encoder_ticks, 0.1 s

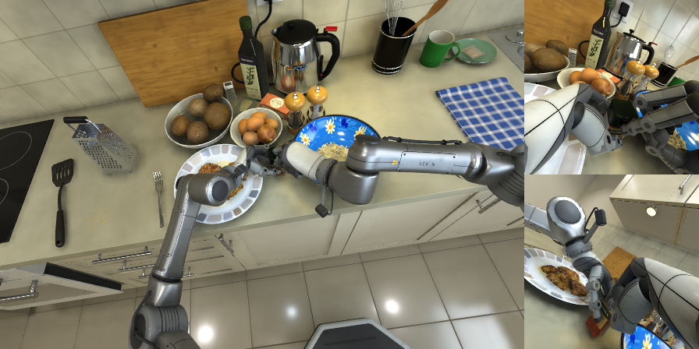R joints 73 29 -60 101 -157 46 -124, 651 178 86, 47 41 -78, 55 55 62, 0, tips 23 48 87, 19 52 135, 7 47 80, -11 43 72. L joints 34 51 -19 91 -98 51 -138, 682 183 46, 2 -81 -59, -100 -6 4, 37, tips 14 -24 134, 25 -76 135, 7 -78 136, -11 -75 131. Torso joints 655. Camera 251 191 708, 52 5 -86, -12 -98 -13
2883,2380,1369,3193,259,2573,640,0,23,48,87,19,52,135,7,47,80,-11,43,72,2437,2623,1831,3082,936,2625,481,37,14,-24,134,25,-76,135,7,-78,136,-11,-75,131,655

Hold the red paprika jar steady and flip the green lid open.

2890,2381,1369,3187,268,2569,638,1,23,48,87,19,52,135,6,47,80,-11,43,72,2437,2623,1831,3082,937,2625,481,22,14,-38,131,25,-68,133,6,-72,134,-11,-73,131,655
